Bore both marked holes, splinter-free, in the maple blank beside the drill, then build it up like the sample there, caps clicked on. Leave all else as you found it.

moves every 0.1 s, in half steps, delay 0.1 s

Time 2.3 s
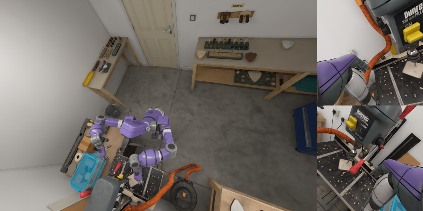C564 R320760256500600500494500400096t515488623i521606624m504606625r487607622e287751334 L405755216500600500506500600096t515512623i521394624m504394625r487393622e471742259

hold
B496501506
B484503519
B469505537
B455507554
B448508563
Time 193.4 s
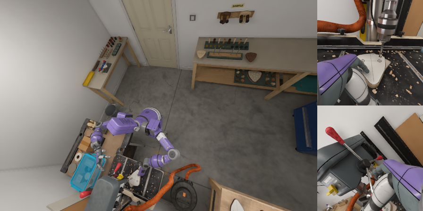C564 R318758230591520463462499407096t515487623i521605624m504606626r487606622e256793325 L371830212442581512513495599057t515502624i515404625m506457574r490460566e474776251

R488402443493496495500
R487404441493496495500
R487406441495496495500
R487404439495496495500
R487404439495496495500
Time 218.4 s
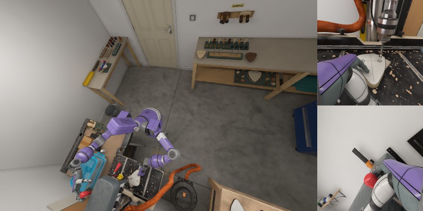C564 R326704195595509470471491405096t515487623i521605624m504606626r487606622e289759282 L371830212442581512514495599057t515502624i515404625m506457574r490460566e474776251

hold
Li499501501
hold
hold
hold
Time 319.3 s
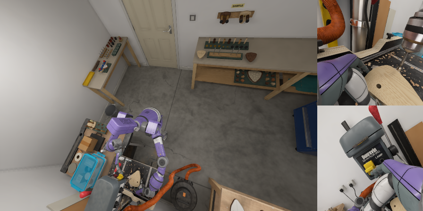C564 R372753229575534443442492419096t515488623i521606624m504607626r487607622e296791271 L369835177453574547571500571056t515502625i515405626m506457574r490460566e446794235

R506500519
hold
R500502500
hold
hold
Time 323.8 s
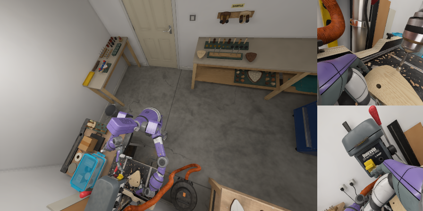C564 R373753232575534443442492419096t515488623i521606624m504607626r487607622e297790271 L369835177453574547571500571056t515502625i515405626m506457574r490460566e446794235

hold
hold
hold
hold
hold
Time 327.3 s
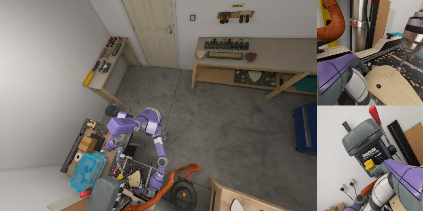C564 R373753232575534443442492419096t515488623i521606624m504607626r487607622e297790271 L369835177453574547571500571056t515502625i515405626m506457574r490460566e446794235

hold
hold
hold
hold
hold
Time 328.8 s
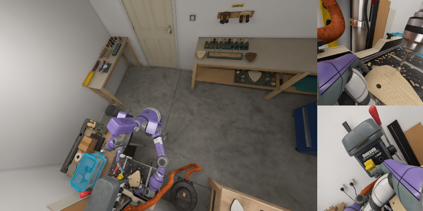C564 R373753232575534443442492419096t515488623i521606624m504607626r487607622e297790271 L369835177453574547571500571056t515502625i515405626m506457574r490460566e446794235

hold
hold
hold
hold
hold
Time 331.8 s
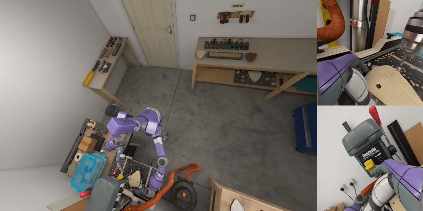C564 R373753232575534443442492419096t515488623i521606624m504607626r487607622e297790271 L369835177453574547571500571056t515502625i515405626m506457574r490460566e446794235

hold
hold
hold
hold
hold
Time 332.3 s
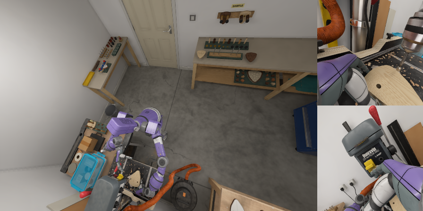C564 R373753232575534443442492419096t515488623i521606624m504607626r487607622e297790271 L369835177453574547571500571056t515502625i515405626m506457574r490460566e446794235

hold
hold
hold
hold
hold
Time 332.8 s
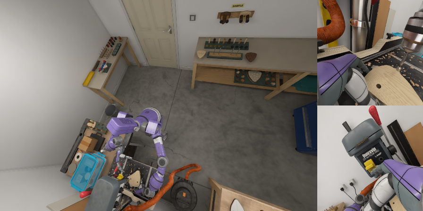C564 R373753232575534443442492419096t515488623i521606624m504607626r487607622e297790271 L369835177453574547571500571056t515502625i515405626m506457574r490460566e446794235

hold
hold
hold
hold
hold
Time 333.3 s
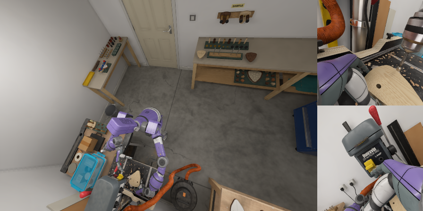C564 R373753232575534443442492419096t515488623i521606624m504607626r487607622e297790271 L369835177453574547571500571056t515502625i515405626m506457574r490460566e446794235

hold
hold
hold
hold
hold
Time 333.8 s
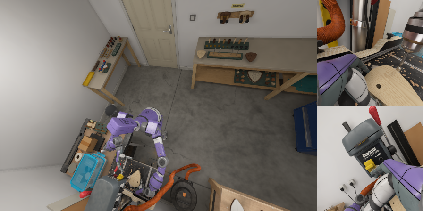C564 R373753232575534443442492419096t515488623i521606624m504607626r487607622e297790271 L369835177453574547571500571056t515502625i515405626m506457574r490460566e446794235

hold
hold
hold
hold
hold
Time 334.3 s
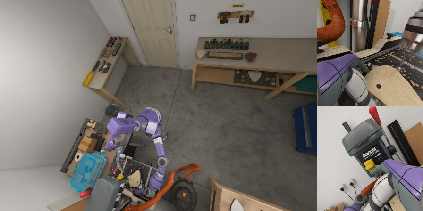C564 R373753232575534443442492419096t515488623i521606624m504607626r487607622e297790271 L369835177453574547571500571056t515502625i515405626m506457574r490460566e446794235

hold
hold
hold
hold
hold
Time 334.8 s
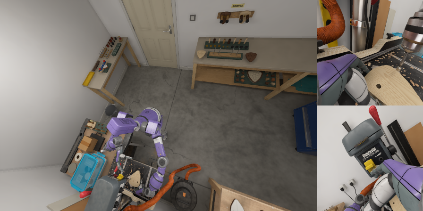C564 R373753232575534443442492419096t515488623i521606624m504607626r487607622e297790271 L369835177453574547571500571056t515502625i515405626m506457574r490460566e446794235

hold
hold
hold
hold
hold
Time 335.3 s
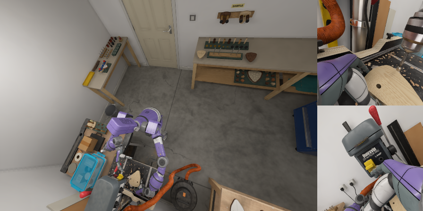C564 R373753232575534443442492419096t515488623i521606624m504607626r487607622e297790271 L369835177453574547571500571056t515502625i515405626m506457574r490460566e446794235

hold
hold
hold
hold
hold
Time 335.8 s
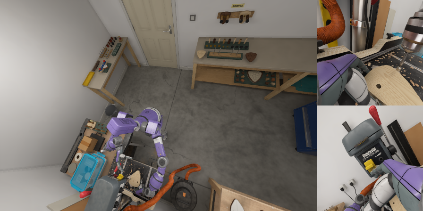C564 R373753232575534443442492419096t515488623i521606624m504607626r487607622e297790271 L369835177453574547571500571056t515502625i515405626m506457574r490460566e446794235

hold
hold
hold
hold
hold
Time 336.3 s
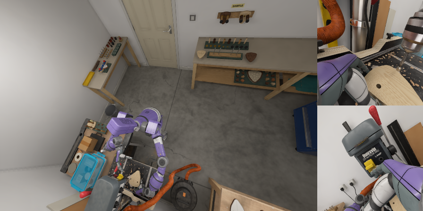C564 R373753232575534443442492419096t515488623i521606624m504607626r487607622e297790271 L369835177453574547571500571056t515502625i515405626m506457574r490460566e446794235

hold
hold
hold
hold
hold
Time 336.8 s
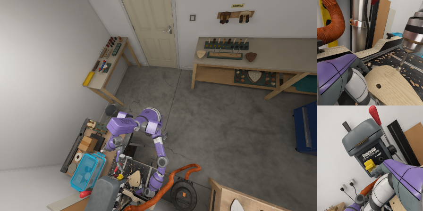C564 R373753232575534443442492419096t515488623i521606624m504607626r487607622e297790271 L369835177453574547571500571056t515502625i515405626m506457574r490460566e446794235

hold
hold
hold
hold
hold
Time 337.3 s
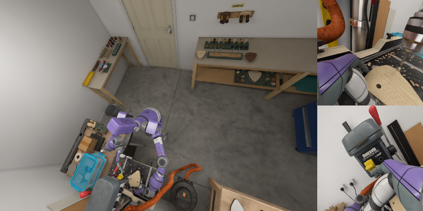C564 R373753232575534443442492419096t515488623i521606624m504607626r487607622e297790271 L369835177453574547571500571056t515502625i515405626m506457574r490460566e446794235

hold
hold
hold
hold
hold
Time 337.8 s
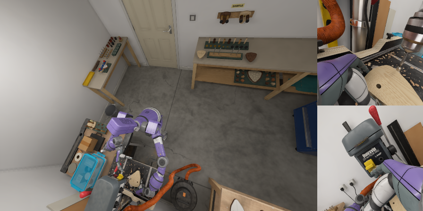C564 R373753232575534443442492419096t515488623i521606624m504607626r487607622e297790271 L369835177453574547571500571056t515502625i515405626m506457574r490460566e446794235

hold
hold
hold
hold
hold
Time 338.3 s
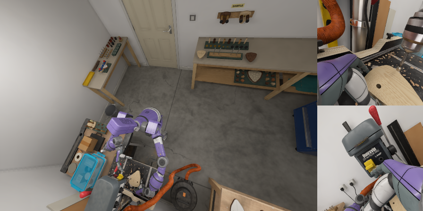C564 R373753232575534443442492419096t515488623i521606624m504607626r487607622e297790271 L369835177453574547571500571056t515502625i515405626m506457574r490460566e446794235

hold
hold
hold
hold
hold
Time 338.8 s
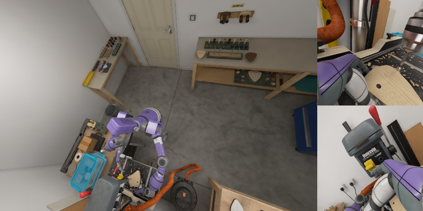C564 R373753232575534443442492419096t515488623i521606624m504607626r487607622e297790271 L369835177453574547571500571056t515502625i515405626m506457574r490460566e446794235

hold
hold
hold
hold
hold
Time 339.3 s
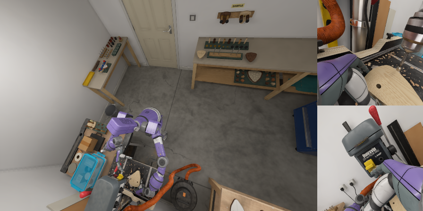C564 R373753232575534443442492419096t515488623i521606624m504607626r487607622e297790271 L369835177453574547571500571056t515502625i515405626m506457574r490460566e446794235

hold
hold
hold
hold
hold
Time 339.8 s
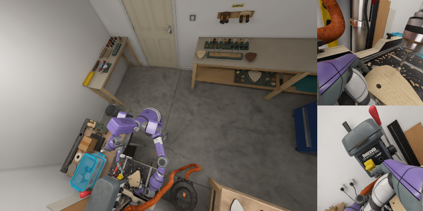C564 R373753232575534443442492419096t515488623i521606624m504607626r487607622e297790271 L369835177453574547571500571056t515502625i515405626m506457574r490460566e446794235

hold
hold
hold
hold
hold
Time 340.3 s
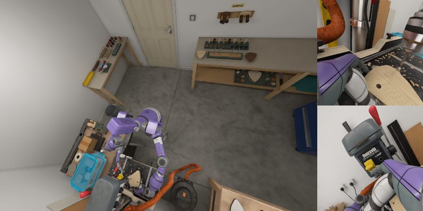C564 R373753232575534443442492419096t515488623i521606624m504607626r487607622e297790271 L369835177453574547571500571056t515502625i515405626m506457574r490460566e446794235

hold
hold
hold
hold
hold
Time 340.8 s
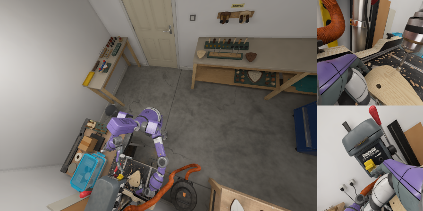C564 R373753232575534443442492419096t515488623i521606624m504607626r487607622e297790271 L369835177453574547571500571056t515502625i515405626m506457574r490460566e446794235

hold
hold
hold
hold
hold
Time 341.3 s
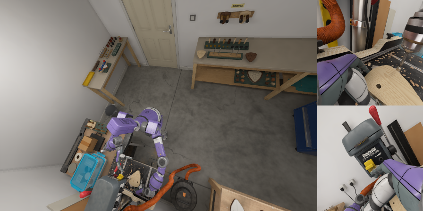C564 R373753232575534443442492419096t515488623i521606624m504607626r487607622e297790271 L369835177453574547571500571056t515502625i515405626m506457574r490460566e446794235

hold
hold
hold
hold
hold
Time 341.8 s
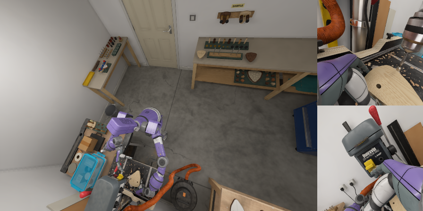C564 R373753232575534443442492419096t515488623i521606624m504607626r487607622e297790271 L369835177453574547571500571056t515502625i515405626m506457574r490460566e446794235

hold
hold
hold
hold
hold
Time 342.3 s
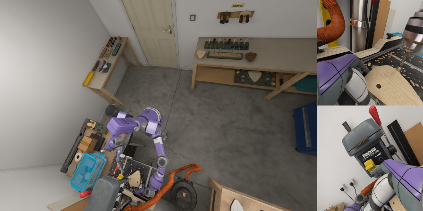C564 R373753232575534443442492419096t515488623i521606624m504607626r487607622e297790271 L369835177453574547571500571056t515502625i515405626m506457574r490460566e446794235

hold
hold
hold
hold
hold
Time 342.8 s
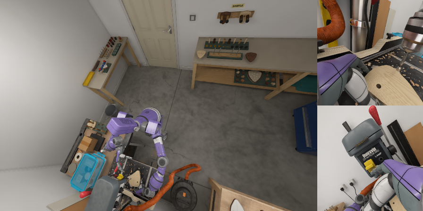C564 R373753232575534443442492419096t515488623i521606624m504607626r487607622e297790271 L369835177453574547571500571056t515502625i515405626m506457574r490460566e446794235

hold
hold
hold
hold
hold
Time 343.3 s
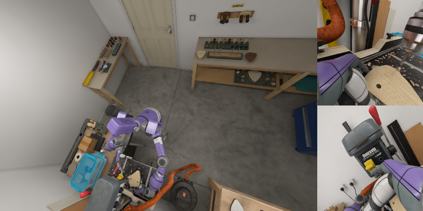C564 R373753232575534443442492419096t515488623i521606624m504607626r487607622e297790271 L369835177453574547571500571056t515502625i515405626m506457574r490460566e446794235

hold
hold
hold
hold
hold
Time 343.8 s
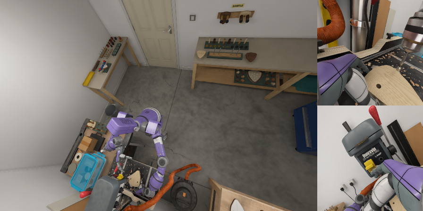C564 R373753232575534443442492419096t515488623i521606624m504607626r487607622e297790271 L369835177453574547571500571056t515502625i515405626m506457574r490460566e446794235

hold
hold
hold
hold
hold
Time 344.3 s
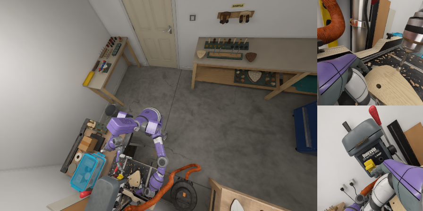C564 R373753232575534443442492419096t515488623i521606624m504607626r487607622e297790271 L369835177453574547571500571056t515502625i515405626m506457574r490460566e446794235

hold
hold
hold
hold
hold
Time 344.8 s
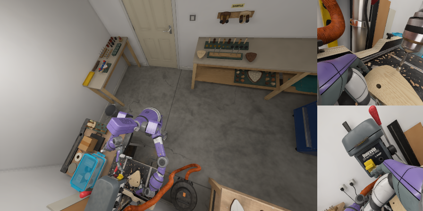C564 R373753232575534443442492419096t515488623i521606624m504607626r487607622e297790271 L369835177453574547571500571056t515502625i515405626m506457574r490460566e446794235

hold
hold
hold
hold
hold
